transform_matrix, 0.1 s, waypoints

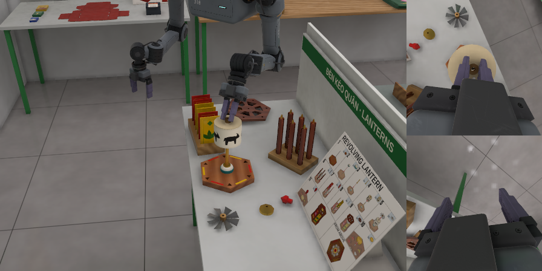R 260 -293 132, 0 0 -100, 0 -100 0, 94. L 401 318 269, 56 11 -82, 19 -98 -1, 21. Base. Camera 1536 1134 1080, -65 -54 -54, -63 78 -2
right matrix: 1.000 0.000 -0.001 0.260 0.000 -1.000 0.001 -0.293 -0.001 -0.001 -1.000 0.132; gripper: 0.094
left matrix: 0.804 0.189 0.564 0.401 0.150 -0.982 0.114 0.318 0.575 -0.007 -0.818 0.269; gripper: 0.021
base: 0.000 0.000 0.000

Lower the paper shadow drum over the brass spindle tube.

right matrix: 1.000 0.000 -0.001 0.260 0.000 -1.000 0.000 -0.293 -0.001 0.000 -1.000 0.132
left matrix: 0.803 0.198 0.562 0.401 0.164 -0.980 0.111 0.318 0.573 0.003 -0.819 0.258; gripper: 0.015
base: 0.000 -0.001 0.000
